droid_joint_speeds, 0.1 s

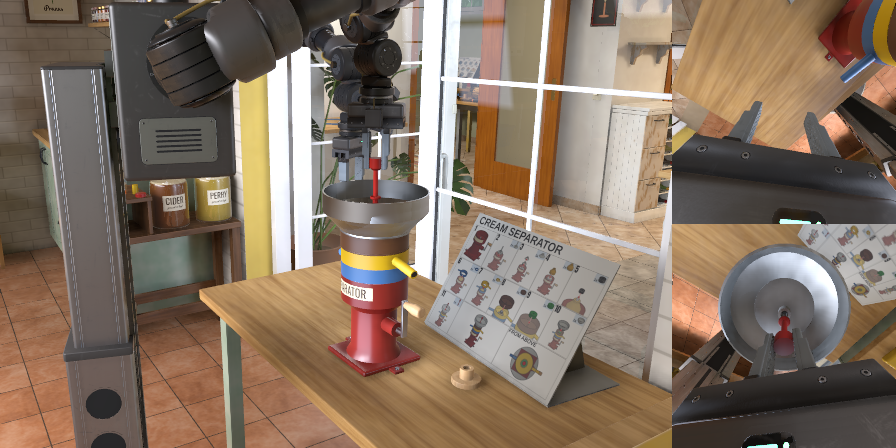R joints 114 -4 -107 103 -67 20 134, 435 24 430, 0 0 -100, 89 -46 0, 24. L joints 106 37 -121 119 -66 1 122, 454 270 331, -1 0 -100, -72 -69 0, 60. Torso joints 916. Base. Camera 28 -1229 678, 24 93 -28, 97 -25 0

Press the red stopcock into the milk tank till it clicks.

[-0.03, -0.04, -0.01, -0.01, 0.00, -0.03, 0.02, 1.00, 0.00, 0.04, -0.01, 0.02, 0.00, -0.01, -0.02, 0.46, 0.000, 0.000, 0.000, 0.00]
